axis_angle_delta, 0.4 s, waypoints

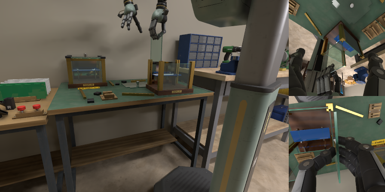R 420 8 1120, 3 13 -99, 33 94 13, 0, tips 0 -9 143, 23 7 146, 0 6 146, -23 6 146. L 578 52 1171, -27 -13 -95, 36 -93 2, 126, tips 0 76 145, 23 -102 129, 0 -74 147, -23 -101 131. Base. Camera -238 667 1027, 72 -63 -29, -65 -76 3

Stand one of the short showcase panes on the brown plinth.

right position: -0.5 0.3 -11.0; rotation: -0.25 -0.97 -0.01 1.9; thumb: 0.0 2.8 -1.8; index: 0.0 -1.9 -1.0; middle: 0.0 -1.7 -0.9; ring: 0.0 -1.9 -1.0
left position: 0.0 0.0 0.0; thumb: 0.0 0.0 0.0; index: 0.0 0.0 0.0; middle: 0.0 0.0 0.0; ring: 0.0 -0.2 -0.3
base: 0.0 0.0 0.0
